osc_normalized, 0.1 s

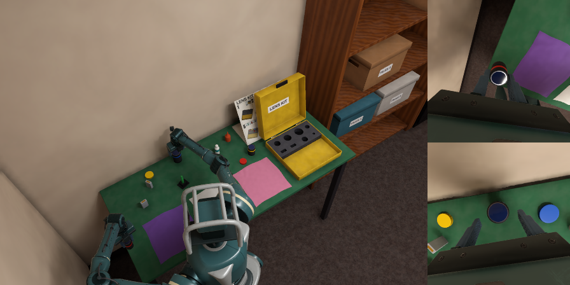R 598 -525 105, 26 -13 -96, -45 -89 0, 80. L 470 95 183, 0 2 -100, -33 -94 -2, 37. Base. Camera -333 485 1764, 35 -54 -77, -88 -48 -7

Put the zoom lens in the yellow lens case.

[0.012, -0.004, -0.032, 0.000, 0.000, 0.000, -0.36, 0.000, 0.000, 0.000, 0.000, 0.000, 0.000, 0.98, 0.000, 0.000, 0.000]
